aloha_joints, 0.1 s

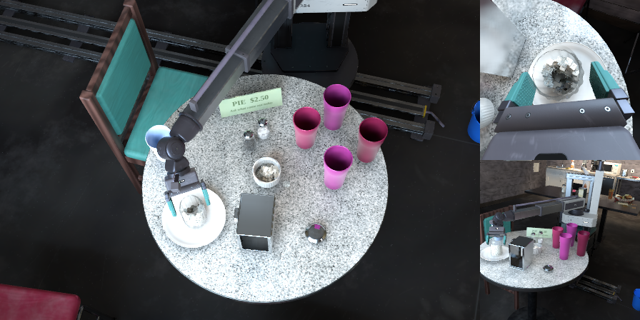R joints 31 230 230 44 -61 117, 919 -399 93, 73 26 -63, 34 -94 0, 94. Torso joints 487. Base. Camera 1511 -126 1708, -42 -7 -91, -2 100 -7
[0.547, 0.230, 0.230, 0.770, -1.059, 2.042, 1.00, 0.487, 0.000, 0.000, 0.000]

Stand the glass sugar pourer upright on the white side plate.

[0.547, 0.230, 0.230, 0.769, -1.059, 2.043, 1.00, 0.507, 0.000, 0.000, 0.000]
